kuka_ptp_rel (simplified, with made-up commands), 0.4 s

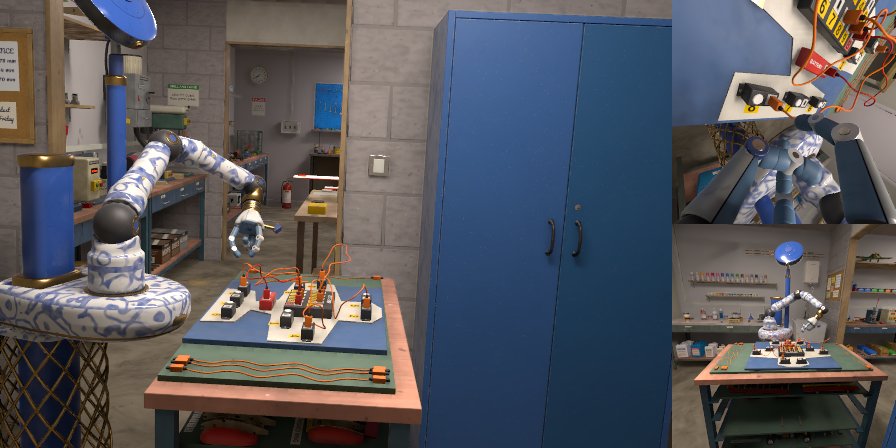R joints -106 52 -46 83 6 87 140, 232 375 147, 23 -61 -76, 11 -76 64, 33, tips 0 28 103, 20 12 146, -20 12 146. Torso joints 573. Base. Camera 1150 -1338 555, -34 93 -15, 93 35 4

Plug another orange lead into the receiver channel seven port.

PTP_REL {A1 -1.34, A2 -14.99, A3 -3.96, A4 8.71, A5 2.63, A6 -10.56, A7 0.33}
GRIP(33.0)
